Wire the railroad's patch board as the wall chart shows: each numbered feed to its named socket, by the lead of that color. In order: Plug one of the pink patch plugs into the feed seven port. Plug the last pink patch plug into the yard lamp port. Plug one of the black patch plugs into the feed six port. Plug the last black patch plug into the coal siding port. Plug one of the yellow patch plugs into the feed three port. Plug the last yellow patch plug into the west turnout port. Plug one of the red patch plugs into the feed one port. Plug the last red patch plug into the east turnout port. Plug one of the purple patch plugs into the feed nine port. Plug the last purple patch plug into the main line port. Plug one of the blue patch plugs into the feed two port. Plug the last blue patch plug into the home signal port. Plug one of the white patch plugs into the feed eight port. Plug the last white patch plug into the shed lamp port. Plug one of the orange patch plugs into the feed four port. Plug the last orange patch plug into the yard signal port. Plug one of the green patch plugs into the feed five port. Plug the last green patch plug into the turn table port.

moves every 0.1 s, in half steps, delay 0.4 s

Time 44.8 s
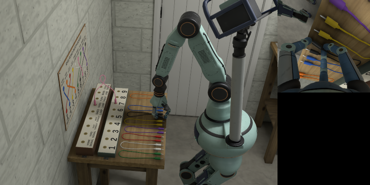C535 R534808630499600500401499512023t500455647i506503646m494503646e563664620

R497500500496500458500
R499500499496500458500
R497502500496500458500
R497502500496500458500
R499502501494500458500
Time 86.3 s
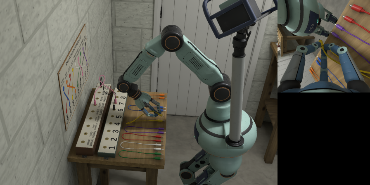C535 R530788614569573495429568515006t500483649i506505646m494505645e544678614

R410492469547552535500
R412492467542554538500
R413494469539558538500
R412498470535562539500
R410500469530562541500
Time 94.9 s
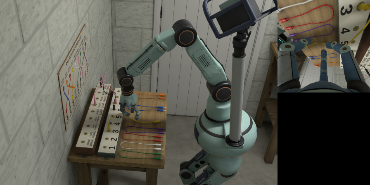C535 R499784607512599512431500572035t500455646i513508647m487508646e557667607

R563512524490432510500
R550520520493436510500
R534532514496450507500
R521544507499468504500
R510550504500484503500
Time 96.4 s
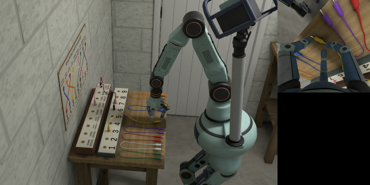C535 R528802620499600500402499479035t500455646i513508647m487508646e567662615

R501518499
R500512500
R499506501
hold
R500500500t500501501
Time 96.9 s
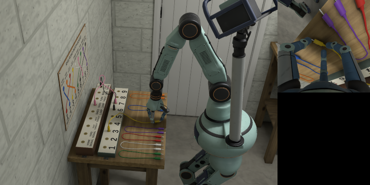C535 R528807620499600500402499480035t500455646i513508647m487508646e563664615

Rt500502501
Rt500499500i497498500m503498500
Rt500501500
Ri497498500
Ri496498499m503498500
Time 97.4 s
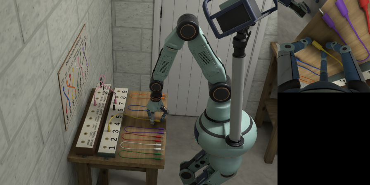C535 R528808620499600500402499480035t500455646i513508647m487508646e561665615

Rt500502499i496498499m503498500
Ri496497499m504498500
Rt500501499i497498499m504498499
Rt500499500
Rt500498500i497498498m505498497
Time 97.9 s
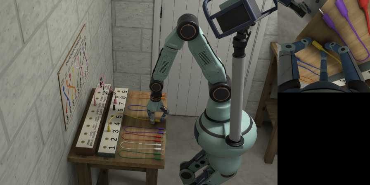C535 R528808620499600500402499480029t500455647i510506647m490506646e561665615

Rt500498501i498499499m503499498
Rt500498501i499500500m501499499
Rt500499501
Rt500500501
Rt500502500
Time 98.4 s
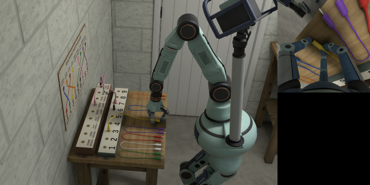C535 R528808620499600500402499480023t500456646i506503646m494503646e561665615

R500500500500500497500t500503500m501500500
R499500499503500483500t500504499
R497500497507500467500m501500500
R496500499509500459500t500500499
R496500501509500459500t500498500
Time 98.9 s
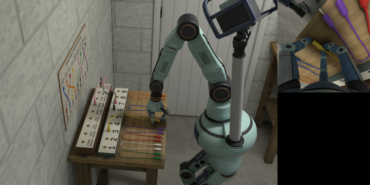C535 R528808620499600500402499480024t500454647i506503646m494503645e561665615

R497500500509500459500
R497500500511500457500
R497502500511500457500t500499500
R499502499509500459500
R499502499509500459500
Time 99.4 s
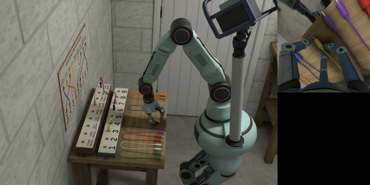C535 R529808620523597505405523480021t500457646i506503646m494503646e552671614

R499502499508500460500
R499502499504500476500
R500500500503500491500
hold
hold
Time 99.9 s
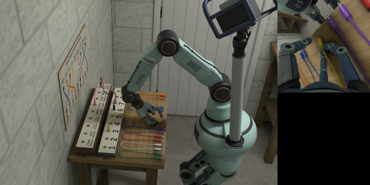C535 R529807620558580513421559484023t500455646i506503646m494503646e537686611

hold
Rt500507500
Rt500503502
Rt500503502
Rt500503502
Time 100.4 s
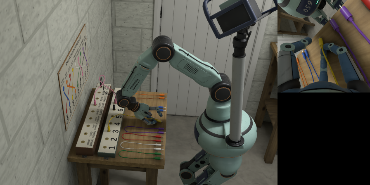C535 R529807620569570515431571486023t500455646i506503646m494503646e533691611

Rt500503502
Rt500503502
Rt500504501
Rt500505501
Rt500506500
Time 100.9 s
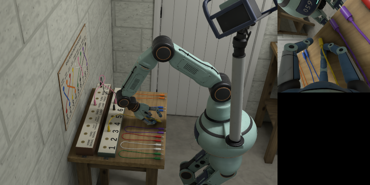C535 R529807620569570515431571486020t500460648i506503646m494503646e533691611

Rt500506500
Rt500507500
Rt500507500
Rt500507499
R500496500t500508498
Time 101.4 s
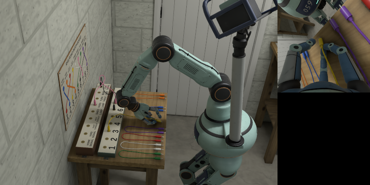C535 R529807620569571515431571486016t500467650i506503646m494503646e533691611

R500490500t500508498
R500480500t500507499
R500474500t500506499
R500468500t500507499i499498499
R500468500t500508498i498497498m502499499
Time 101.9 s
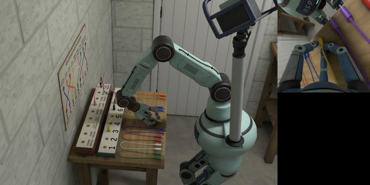C535 R529807620569571515431571486008t500477649i506503646m494503646e533691611

R500472500t500509497i498495497m502498498
R500478500t500511495i498494497m502497498
R500488500t500512494i497492497m502496498
R500496500t500512494m502495498
hold
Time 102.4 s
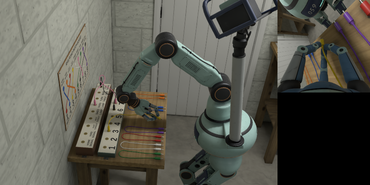C535 R529800620569571515431571486005t500484649i506505646m494504646e537686611

hold
hold
R500490500
R497474500
R492452500494498500500
